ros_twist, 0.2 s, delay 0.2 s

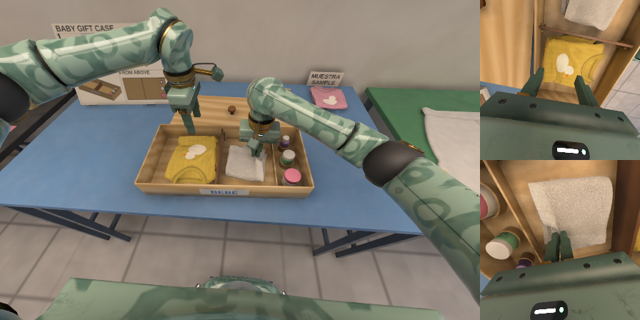R 523 -23 48, -1 2 -100, 0 100 2, 5. L 550 167 148, 1 0 -100, -100 1 -1, 60. Base. Head 4 54. Camera 172 5 486, 59 4 -81, 7 -100 0

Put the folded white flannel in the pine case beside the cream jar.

right_twist: {linear: {x: -0.023, y: -0.015, z: 0.008}, angular: {x: 0.00, y: 0.00, z: 0.00}}
right_gripper: {position: 0.000}
left_twist: {linear: {x: 0.000, y: 0.000, z: 0.000}, angular: {x: 0.00, y: 0.00, z: 0.00}}
left_gripper: {position: 0.060}
cmd_vel: {linear: {x: 0.000, y: 0.000}, angular: {z: 0.00}}
head: {pan: 0.00, tilt: 0.00}
